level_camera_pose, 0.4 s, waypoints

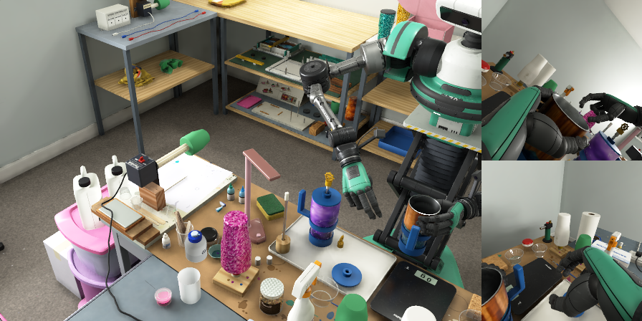R 373 839 945, 48 83 -29, -24 -19 -95, 40, tips 15 19 124, 24 74 125, 6 74 126, -10 40 66, -21 40 59. L 509 871 970, -99 4 16, 16 21 96, 70, tips 35 -6 124, 19 -93 124, 2 -89 125, -15 -86 122, -30 -86 109. Base. Camera 1051, 0 58 81, 100 0 0
R593710486548583471476481405040t500500500i500500500m500500500r500500500l500500500 L627718492401504516516521596070t500500500i500500500m500500500r500500500l500500500 B500500500

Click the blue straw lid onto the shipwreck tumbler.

R585725479524596485472492404040r500501501l499500499 L627718492401504516516521596055t493439481i501540495m502519497r502508499l501500500
